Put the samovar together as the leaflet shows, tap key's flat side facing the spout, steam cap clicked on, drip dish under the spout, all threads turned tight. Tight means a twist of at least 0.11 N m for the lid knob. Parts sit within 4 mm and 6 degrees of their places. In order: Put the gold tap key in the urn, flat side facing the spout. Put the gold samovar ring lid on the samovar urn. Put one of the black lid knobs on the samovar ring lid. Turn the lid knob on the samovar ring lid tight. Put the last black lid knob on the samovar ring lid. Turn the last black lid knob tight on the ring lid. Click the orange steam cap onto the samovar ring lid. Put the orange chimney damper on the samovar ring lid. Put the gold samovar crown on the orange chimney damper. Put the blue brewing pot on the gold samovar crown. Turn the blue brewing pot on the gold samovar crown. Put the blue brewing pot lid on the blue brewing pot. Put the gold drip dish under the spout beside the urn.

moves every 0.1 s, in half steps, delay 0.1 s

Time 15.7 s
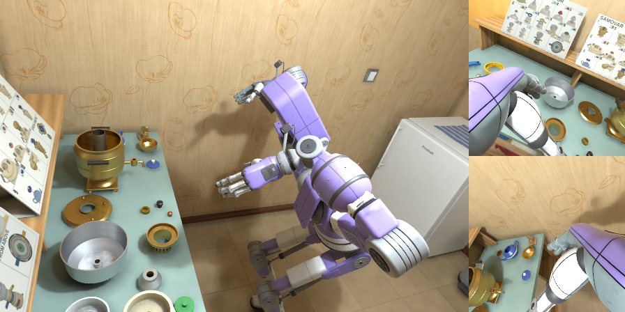C535 R531638545429554456468532589096t515488623i521606624m504606625r487607622e590649601 L526643425444565552561489579096t515512623i521394624m504394625r487393622e611627361

hold
R500496500 L500496500
R503486500e498488501 L503486500e512480506
R503474500e496476501 L503472500e520462509
R503462500e498464501 L503460500e523448513
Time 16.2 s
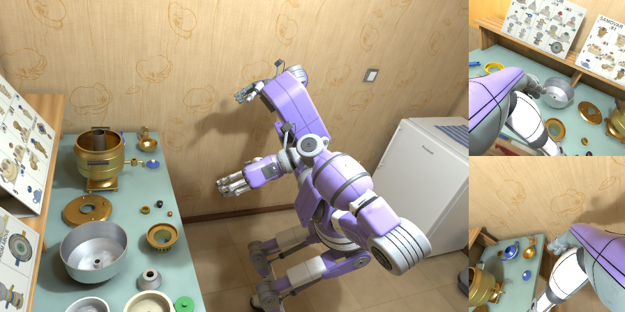C535 R531635545429554456468532589096t515488623i521606624m504606625r487607622e590646601 L526640425444565552561489579096t515512623i521394624m504394625r487393622e613623362

R500454500e510452500 L500454500e521446514
R500448500e519448498 L500448500e520444512
R500454500e513454500 L500454500e516448510
R500456500500500503500e508456501 L500456500500500503500e515450509
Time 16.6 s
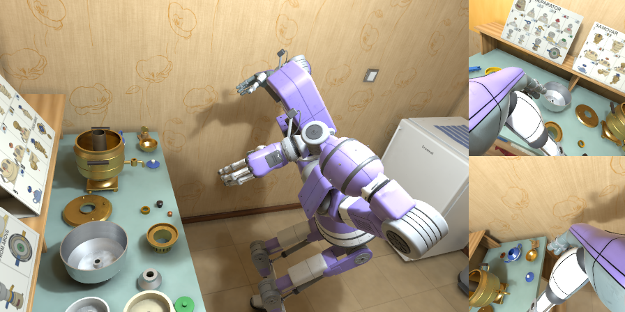C535 R532625546429554456468532589096t515488623i521606624m504606625r487607622e593636600 L526630425444565552561489579096t515512623i521394624m504394625r487393622e617612365

R500458500e504458502 L500458500e513450507
R500454500e507452499 L500454500e513448510
R500456500e507452499 L500456500e510448510
R500454500e509452498 L500454500e510448510
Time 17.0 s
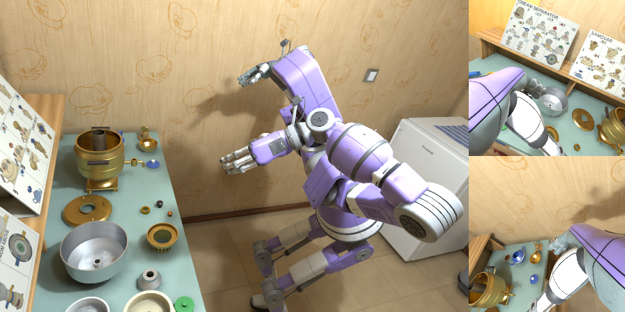C535 R532616546428554456468531589096t515488623i521606624m504606625r487607622e594626600 L526620425444565552561490579096t515512623i521394624m504394625r487393622e620601367

R500454500e507452499 L500454500e510448510
R500456500e506452501 L500456500e512448508
R500458500e506454501 L500458500e512448508
R500456500e507452499 L500456500e510448510
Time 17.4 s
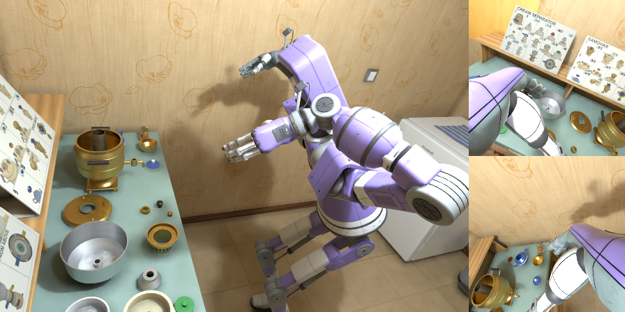C535 R532607545428554456468532589096t515488623i521606624m504606625r487607622e596617600 L526611425444564552561490579096t515512623i521394624m504394625r487393622e622591369

R500454500e507450499 L500456500e510446510
R500458500e506452501 L500458500e510444510
R497466500e500458503 L499464498e510444510
R497476500e495470504 L497476500500500497500e507454509
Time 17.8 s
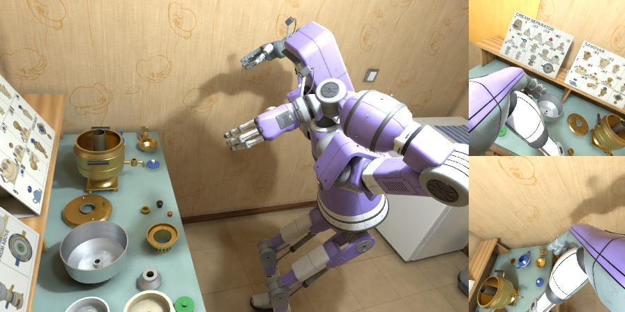C535 R532599546428553456468531589096t515488623i521606624m504606625r487607622e597609600 L526603425444564552561490579096t515512623i521394624m504394625r487393622e624582370

R497490500500500497500e494484502 L497492500e505472509
hold
hold
hold
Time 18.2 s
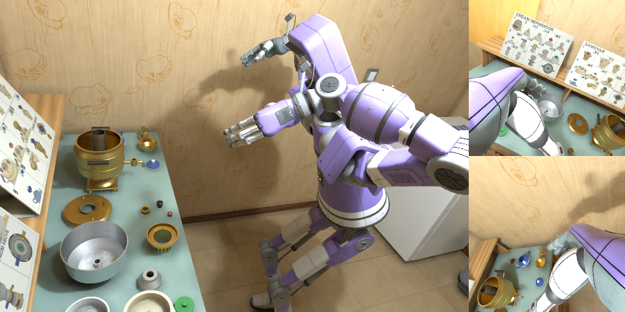C535 R531597545429555456469532589096t515488623i521606624m504606625r487607622e596605601 L526602425445565552561489579096t515512623i521394624m504394625r487393622e625576371

L500498500
hold
L499498498
L495498491500502503500
L488498482498504504500e491522479
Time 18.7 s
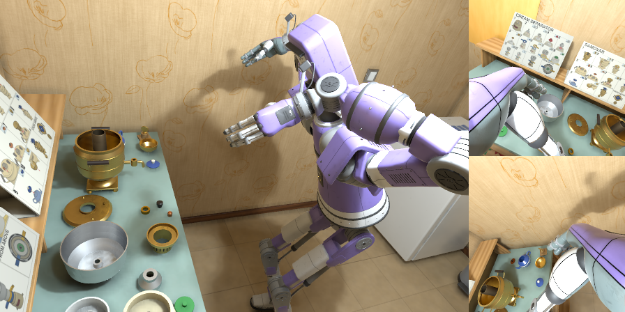C535 R531597546429554456469532589096t515488623i521606624m504606625r487607622e596605601 L525602424444565552561489579096t515512623i521394624m504394625r487393622e625576371

L479500468498506504500e484538467
L472504456498506507500e480552459
L465512441496508508500e477570452
L461520429496506508500e476582450
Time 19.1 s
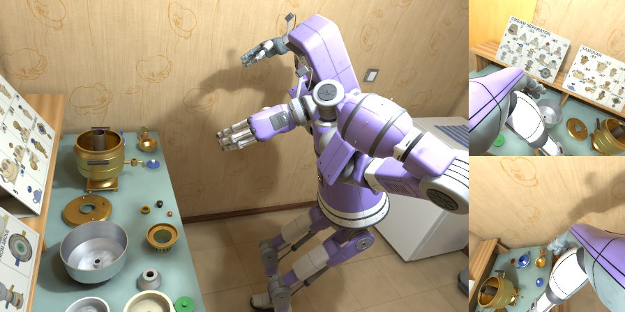C535 R531597546429554456468532589096t515488623i521606624m504606625r487607622e596605601 L521602417444564553565493576096t515512623i521394624m504394625r487393622e622583365

L458534416496504508500e477598452
L458552406495500507500e479612455
L459570397494498505500e481624464
L462588395491496502500e487628474
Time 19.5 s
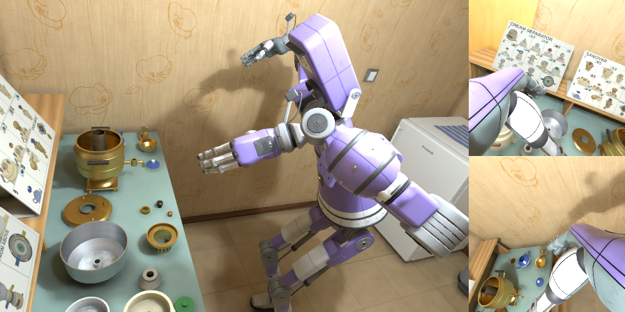C535 R531597545429554456468532589096t515488623i521606624m504606625r487607622e596605601 L511612397442563552567499574096t515512623i521394624m504394625r487393622e617609354

L470604398490494497500e492628486
L479616407491490495500e500620497
L487628413491490492500e502620509
L497628426491490489500e508610517
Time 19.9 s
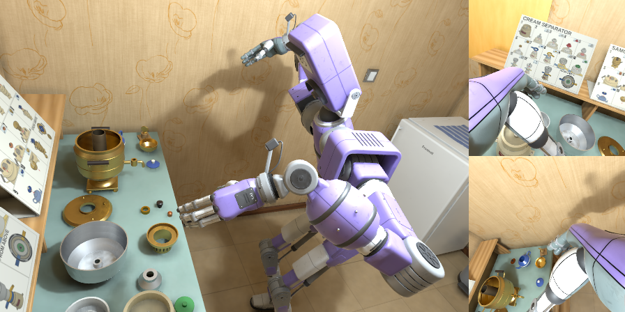C535 R531597545429554456468532589096t515488623i521606624m504606625r487607622e596605601 L506636376442568545563502578096t515512623i521394624m504394625r487393622e616635353

L504620441491492489500e507594522
R500500500 L508612453493492488500e513578523
L511594466493494488500e512562521
L511570478495496491500e507544518
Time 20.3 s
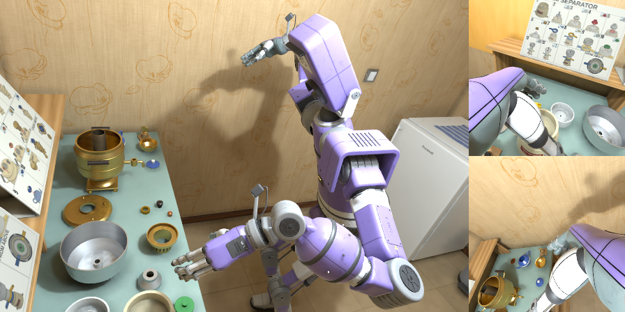C535 R531597545429554456468532589096t515488623i521606624m504606625r487607622e596605601 L508659366446574539559501580096t515512623i521394624m504394625r487393622e618653357

L508546488497498492500e504530512
L503520495
hold
hold
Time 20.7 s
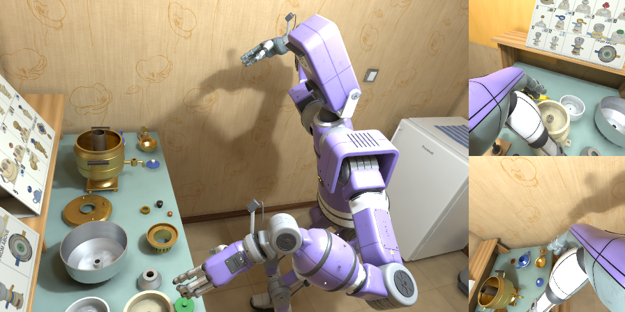C535 R531597545429554456469532589096t515488623i521606624m504606625r487607622e596605601 L509665364448577538559500581096t515512623i521394624m504394625r487393622e619657359

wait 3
R498502497497498500500
R494506487496492498500
R490510475493484495500
R486514463489476493500
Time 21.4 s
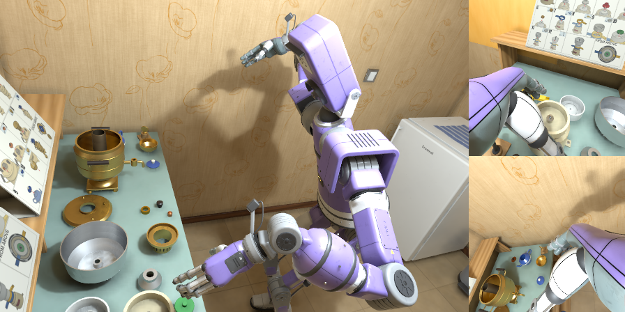C535 R530598543431554452465534588096t515488623i521606624m504606625r487607622e595606601 L509665364448577538559500581096t515512623i521394624m504394625r487393622e619657359

R484516451483468491500
R483518437478462489500e470518504
R485516427473456488500e470522504
R489512419467452488500
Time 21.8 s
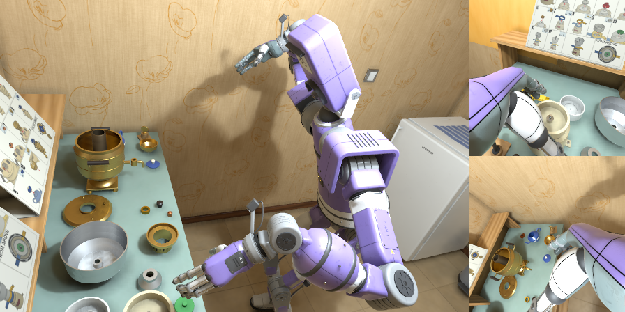C535 R528601531449551431449547572096t515488623i521606624m504606625r487607622e589609602 L509665364448577538559500581096t515512623i521394624m504394625r487393622e619656359

R493504414460448488500
R496494408451444490500
R500482410441444491500
R500466420434448491500
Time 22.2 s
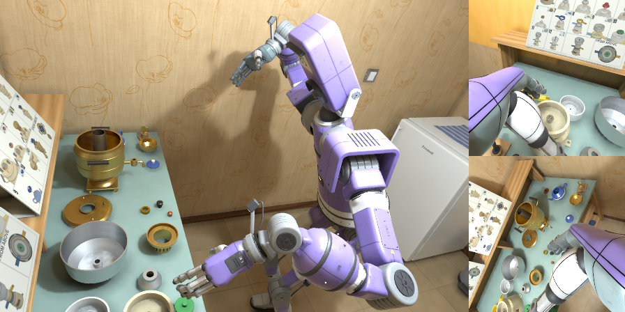C535 R528600512483528405434568532096t515488623i521606624m504606625r487607622e578619602 L509665364448577538559500581096t515512623i521394624m504394625r487393622e619656359

R496450431426452490500e450564489
R487434449417458489500e456566486
R472426471410468487500e454578481
R455422498404480482500e453590473
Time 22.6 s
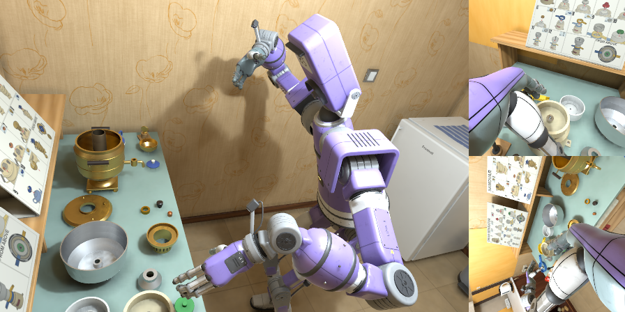C535 R528587500515475404438573472096t515488623i521606624m504606625r487607622e569632599 L509665364448577538559500581096t515512623i521394624m504394625r487393622e619656359

R441430519400488475500e464590470
R433440538400494465500e471588467
R429456549403498455500e477588462
R431476555407496444500e481584457
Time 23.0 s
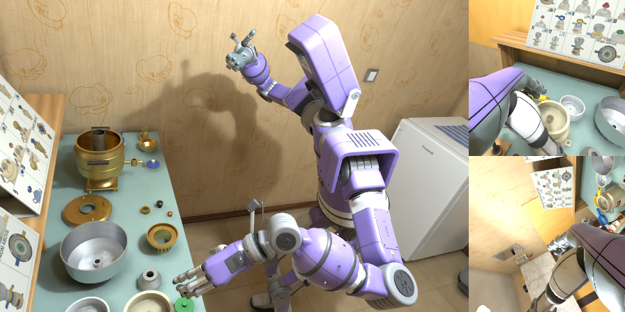C535 R515571506509417444454546424096t515488623i521606624m504606625r487607622e562650592 L509665364448577538559500581096t515512623i521394624m504394625r487393622e619656359

R430498556410492436500
R426526554414490428500
R423556548420490423500e494576448
R421586535427490418500e499572447
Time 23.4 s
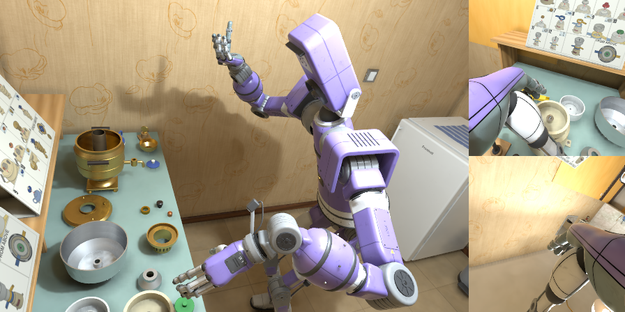C535 R499572520467406502472508404096t515488623i521606624m504606625r487607622e559666582 L509665364448577538559500581096t515512623i521394624m504394625r487393622e619656359

R423614518434488414500e501568443
R424640507442490411500e503560446
R417670502445496406500e504550451
R414690507448506406500e503536459
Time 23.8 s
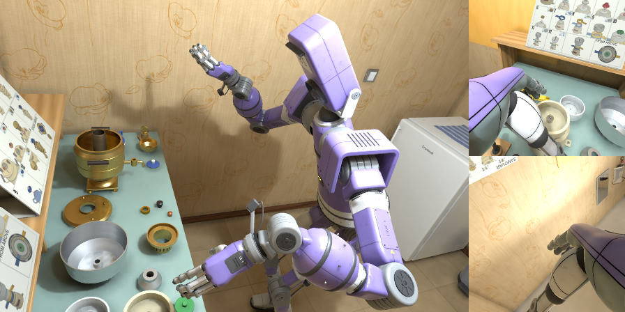C535 R481600525419451532474480405096t515488623i521606624m504606625r487607622e560679571 L509665364448577538559500581096t515512623i521394624m504394625r487393622e619657359

R418704519450520409500e501524469
R429718533451534413500e500516477
R454710545457544424500e499510486
R479702550462554433500e498508488
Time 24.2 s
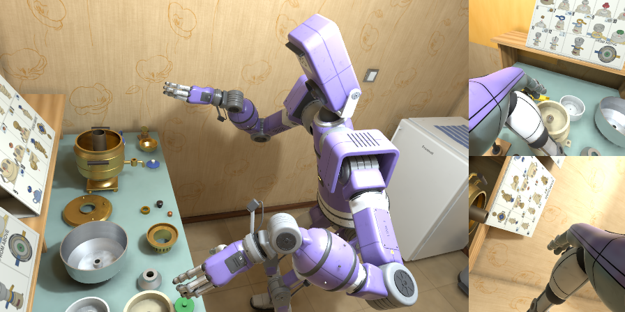C535 R465645530417521552444474422096t515488623i521606624m504606625r487607622e561683566 L509665364448577538559500581096t515512623i521394624m504394625r487393622e619656359

R501676550469556445500e497506490
R519654549477558455500e497504490
R529632546483556465500e497504490
R535606541489552473500e498504491
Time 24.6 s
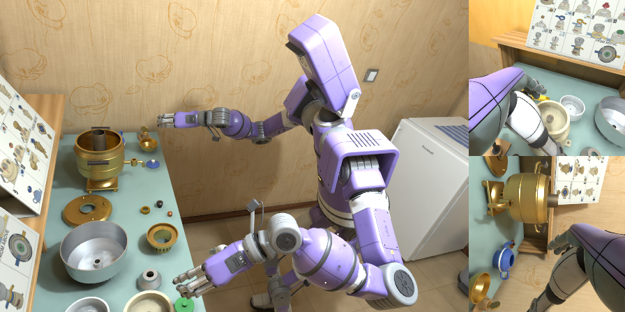C535 R467682541457558570411488456096t515488623i521606624m504606625r487607622e561684564 L509665364448577538559500581096t515512623i521394624m504394625r487393622e619656359

R537584534493546482500e498504491
R536568530497542487500e499504493
R532552523498534491500e498504494
R525538518499526493500e499502496
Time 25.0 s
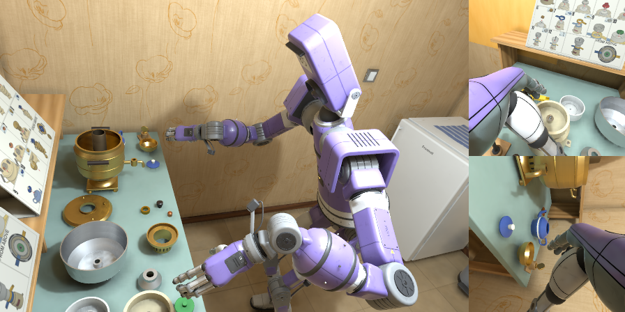C535 R476699548488564576401498486096t515488623i521606624m504606625r487607622e561685563 L509665364448577538559500581096t515512623i521394624m504394625r487393622e619656359

R517524512500518497500e498502497
R508512507502510499500
hold
R500498500
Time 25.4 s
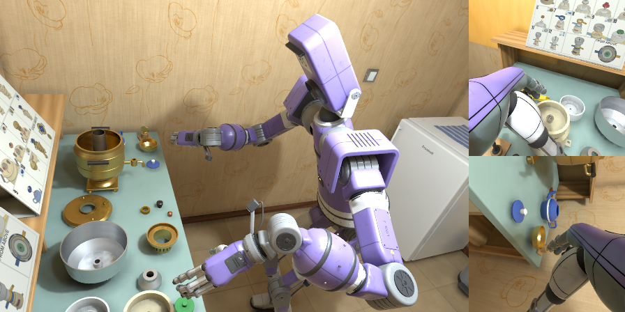C535 R480704551498564577400500498096t515488623i521606624m504606625r487607622e560686562 L509665364448577538559500581096t515512623i521394624m504394625r487393622e619656359

hold
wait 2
Ri499500500m500491500r500498500
Ri497500500m500470494r500475500
Ri495500500m501447474r501445484
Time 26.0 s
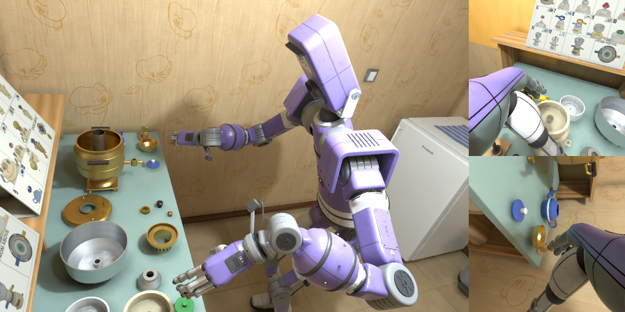C535 R480704551498564577400500497096t515488623i520606624m504594625r487600622e560686562 L509665364448577538559500581096t515512623i521394624m504394625r487393622e619656359

Ri495500500m502449453r502441459
Rm502470457r502461446
Rr502488464
Rr501498484
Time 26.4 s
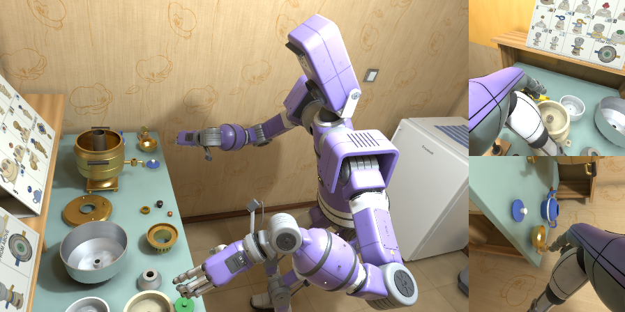C535 R480704551498564577400500497072t515488623i515605624m506544578r489540575e560686562 L509665364448577538559500581096t515512623i521394624m504394625r487393622e619656359

Rm500499498r500500495
hold
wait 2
B502499500
B509496498
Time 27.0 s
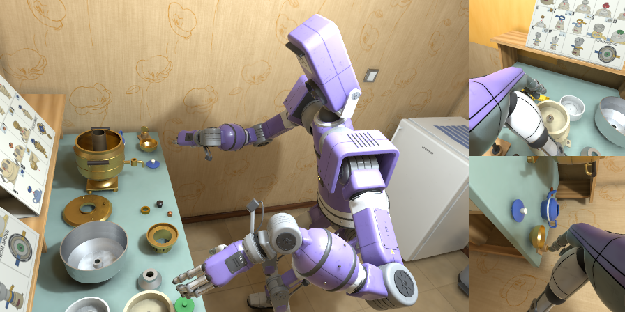C535 R480704551498564577400500497072t515488623i515605624m506543574r490540566e560686562 L509665364448577538559500581096t515512623i521394624m504394625r487393622e619656359

B521491496
B533485493
B544479492
B552476490
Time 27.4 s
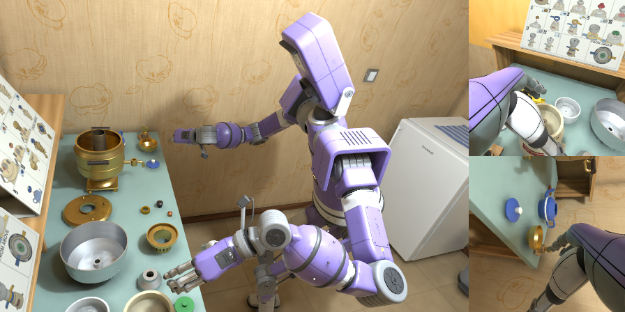C535 R471704555499564577400500499072t515488623i515605624m506543574r490540566e549686567 L498665368448577538560500580096t515512623i521394624m504394625r487393622e604657362

B558473489
B561472488
B560472488
B558473489
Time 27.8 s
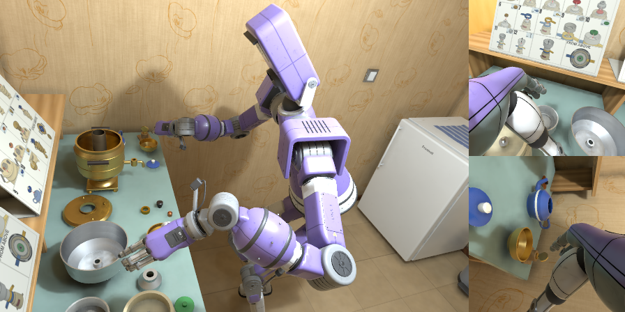C535 R447704567501564577400500502072t515488623i515605624m506543574r490540566e526686577 L468665380450577540562500578096t515512623i521394624m504394625r487393622e574656370

B553475490
B548478491
B539482492
B529487494
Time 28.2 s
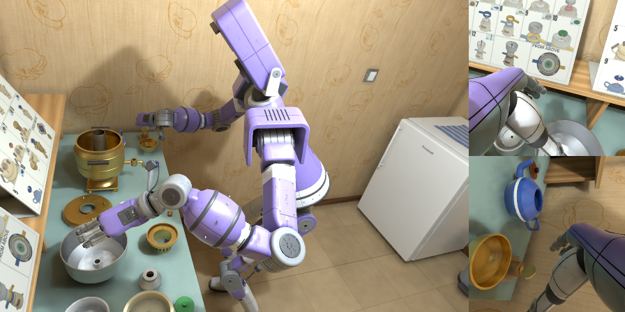C535 R427704579504564577400500505072t515488623i515605624m506543574r490540566e507686585 L442666391451577541565500576096t515512623i521394624m504394625r487393622e550656378

B517492496
hold
hold
hold
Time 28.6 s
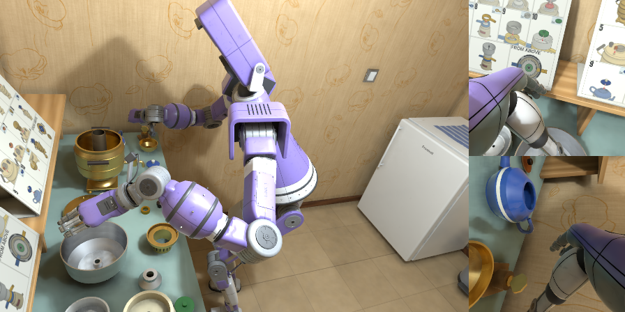C535 R421704582505564577400500506072t515488623i515605624m506543574r490540566e503686587 L435665394452577542565500576096t515512623i521394624m504394625r487393622e545656379

hold
hold
hold
hold
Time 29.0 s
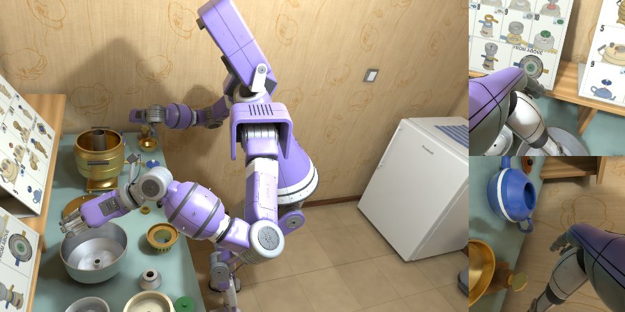C535 R422704582504564577400500506072t515488623i515605624m506543574r490540566e503686587 L435665394451577542565500576096t515512623i521394624m504394625r487393622e545656379

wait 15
R500504500t500505502i500489502
R500508500t500510502i500484502
R500510500t500511501i500484501
R501510502t500512500i500489500
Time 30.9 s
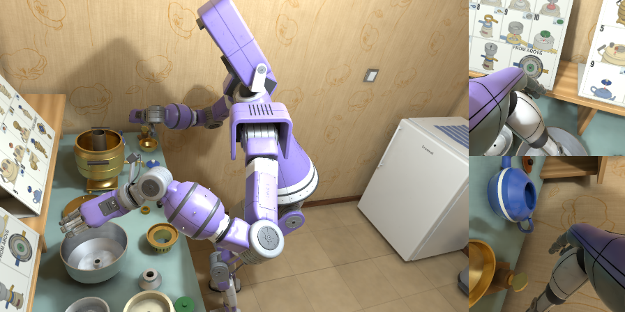C535 R422705582504564577400500506058t515495625i515593626m506543574r490540566e504686587 L435665394451577542565500576096t515512623i521394624m504394625r487393622e545656379

R501512502t500510500i500489500
R501514502t500511500i500488500
R500516500t500511500i500489500
R500516500t500510500
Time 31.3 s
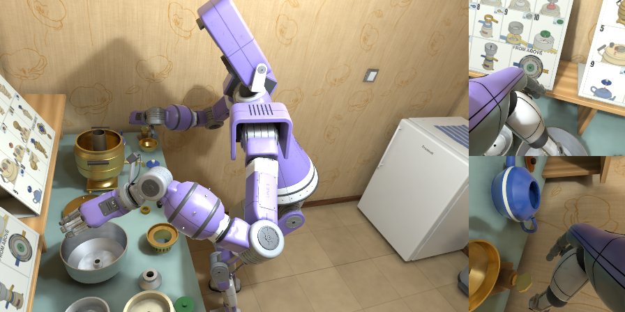C535 R422707582504564577400500506038t515508625i515578626m506543574r490540566e505686587 L435665394451577542565500576096t515512623i521394624m504394625r487393622e545656379

R500516500t500510500i500495500
R501516502t500509500i500496500
R501514502t500501499i500495499
R500512500t501512497i502483496m500500498r500500498
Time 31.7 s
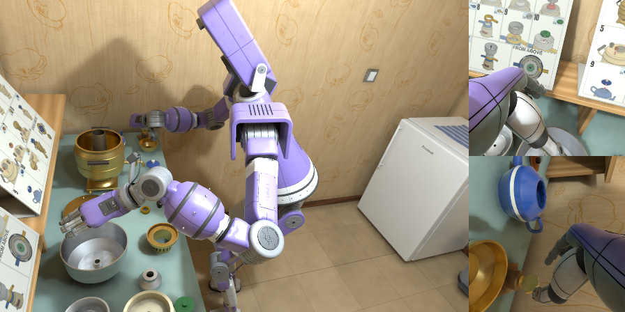C535 R422711583505564577400500506023t515520625i515572626m506543574r490540566e506687586 L435665394451577542565500576096t515512623i521394624m504394625r487393622e545656379

R500510500t500503500i500499500m500501500r501500500
R500510500500502500500t500510499i500494499m500500499r500500499
R500508500t499498501i498508502m500500501r500500501
R500508500i499505501
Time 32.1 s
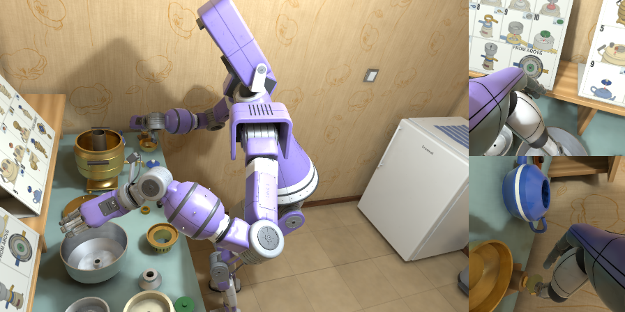C535 R422713583505564577400500507012t515527624i516564624m506543573r490540565e506688586 L435665394451577542565500576096t515512623i521394624m504394625r487393622e545656379

R500506500
R500506500
hold
hold
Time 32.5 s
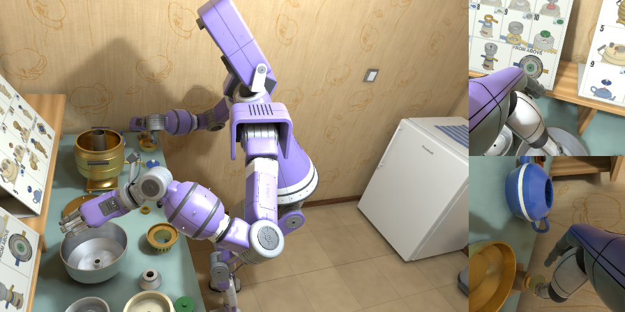C535 R422714583505564577400500507018t515524624i515570625m506543574r490540566e506688586 L435665394451577542565500576096t515512623i521394624m504394625r487393622e545656379

hold
R503516510
R505530522499498498500
R505532532
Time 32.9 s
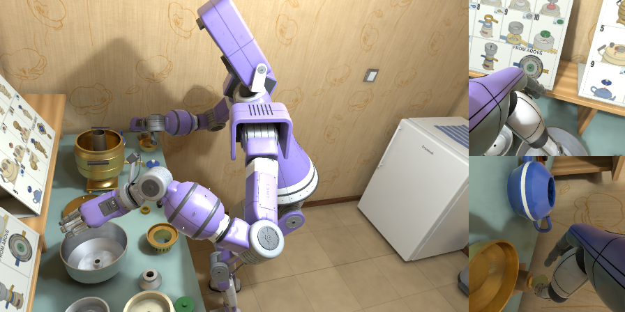C535 R423717585505564577400500506018t515524624i515570625m506543574r490540566e508688587 L435665394451577542565500576096t515512623i521394624m504394625r487393622e545656379

R502524532
R502520532
R500514526
R501506514
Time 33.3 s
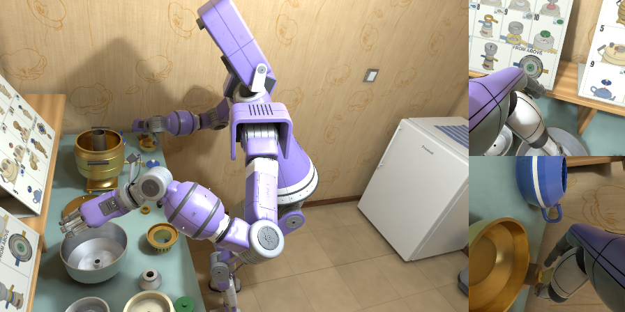C535 R423721591505564576400501506018t515524624i515570625m506543574r490540566e510687589 L435665394451577542565500576096t515512623i521394624m504394625r487393622e545656379

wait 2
R500500500
Rt500503500i500497500
Rt500505500i500495500
Ri500494500
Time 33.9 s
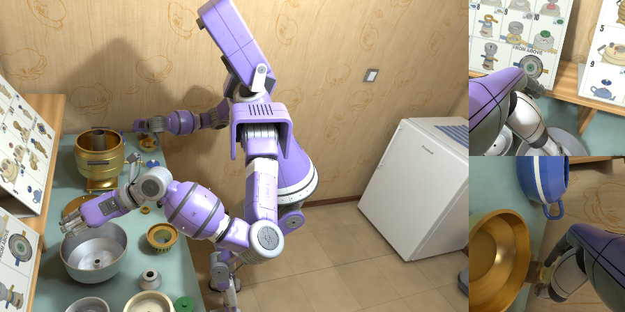C535 R423722592505564576400500506015t515526624i515568626m506543574r490540566e511687590 L435665394451577542565500576096t515512623i521394624m504394625r487393622e545656379

Rt500504500i500494500
Rt500503500i500494500
Rt500503500i501494500
Rt500499500i500498499
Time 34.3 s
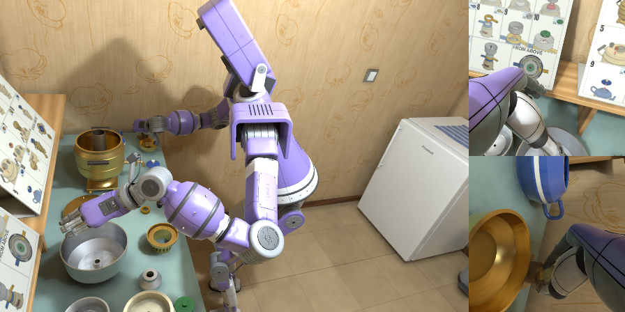C535 R423722592505564576400500506009t515529624i515563626m506543574r490540566e511687590 L435665394451577542565500576096t515512623i521394624m504394625r487393622e545656379

Rt500505499i501493498m500500499r500500499
Rt501510497i502489496m500500497r500500497
Ri502491497
Rt500506499i500496499m500500497r500500497
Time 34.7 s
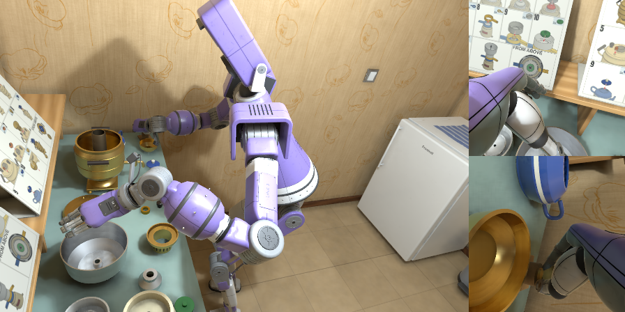C535 R423721592505564576400500506006t515530624i516560625m506543572r490540564e511687590 L435665394451577542565500576096t515512623i521394624m504394625r487393622e545656379

Rt500505499i500496499m500500497r500500497
Ri500495499m500500497
Rm500500497r500500497
hold
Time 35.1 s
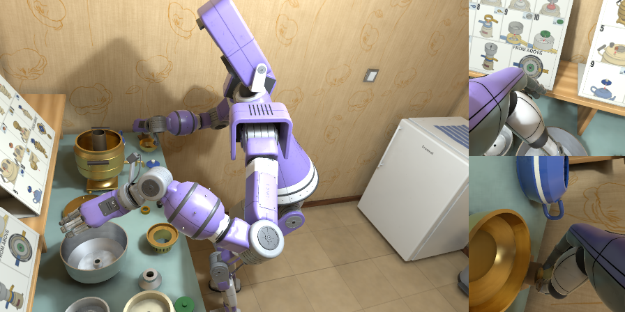C535 R423722592505564576400500506007t515530624i515560625m506544568r490540560e511687590 L435665394451577542565500576096t515512623i521394624m504394625r487393622e545656379

Rm500500497r500501498
hold
hold
Rm500501498r500501499
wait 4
R498486501
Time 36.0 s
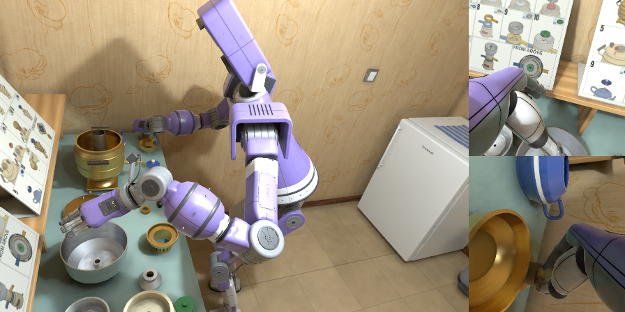C535 R423722592505564576400500506007t515530624i515560625m507545564r490542558e511687590 L435665394451577542565500576096t515512623i521394624m504394625r487393622e545656379

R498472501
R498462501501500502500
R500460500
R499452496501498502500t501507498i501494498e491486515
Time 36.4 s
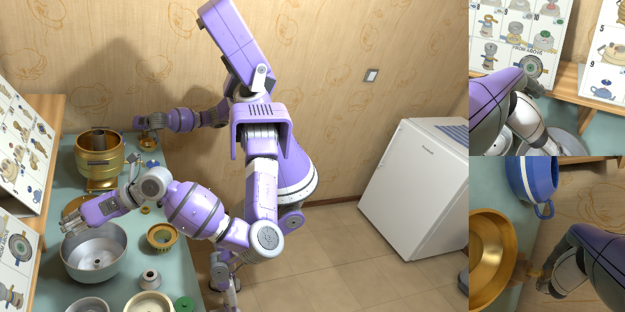C535 R423715592504564577400500506007t515530624i516560625m507545564r490542558e510686591 L435665394451577542565500576096t515512623i521394624m504394625r487393622e545656379

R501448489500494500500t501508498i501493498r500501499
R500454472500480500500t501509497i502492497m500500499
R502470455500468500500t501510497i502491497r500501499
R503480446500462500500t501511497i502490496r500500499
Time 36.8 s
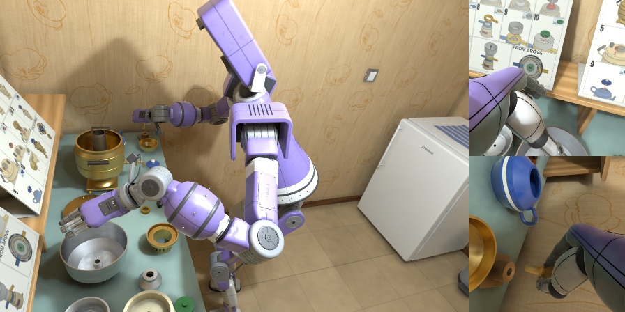C535 R423706586494564577400499493004t516532623i517559625m507545564r490543557e510683595 L435665394451577542565500576096t515512623i521394624m504394625r487393622e545657379

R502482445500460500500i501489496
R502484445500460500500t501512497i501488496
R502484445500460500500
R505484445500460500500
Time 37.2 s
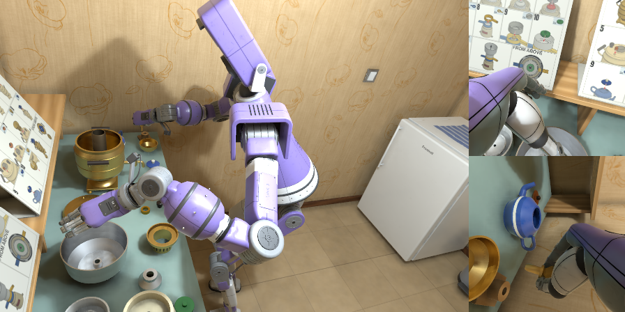C535 R422702575473564572406499465004t516533624i516558625m507545563r490543556e512680599 L435665394451577542565500576096t515512623i521394624m504394625r487393622e545657379

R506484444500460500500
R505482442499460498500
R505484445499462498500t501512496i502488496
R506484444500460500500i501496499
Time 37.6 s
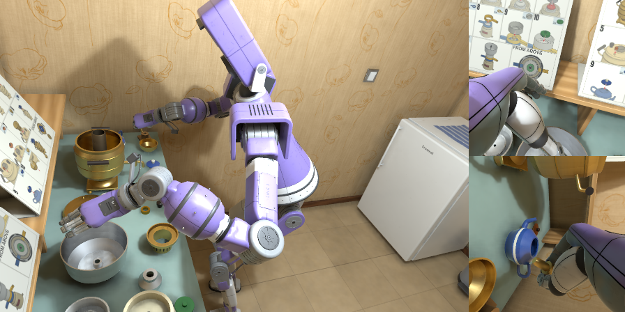C535 R423699562454564561420500440000t517539622i517551623m507545563r490543556e513677603 L435665394451577542565500576096t515512623i521394624m504394625r487393622e545656379

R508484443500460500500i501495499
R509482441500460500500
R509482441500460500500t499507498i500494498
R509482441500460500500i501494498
